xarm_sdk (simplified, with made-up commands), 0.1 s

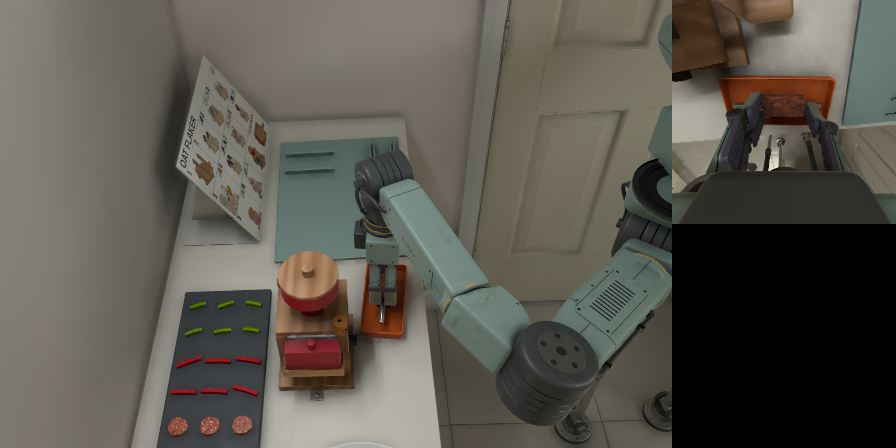R 623 -123 802, 0 0 -100, -28 -96 0, 53. Camera 783 595 1728, -8 -68 -73, -98 17 -5
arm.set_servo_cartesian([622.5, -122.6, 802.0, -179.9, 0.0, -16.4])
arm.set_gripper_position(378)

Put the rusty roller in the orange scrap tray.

arm.set_servo_cartesian([622.6, -122.6, 796.0, -179.9, 0.0, -16.4])
arm.set_gripper_position(303)
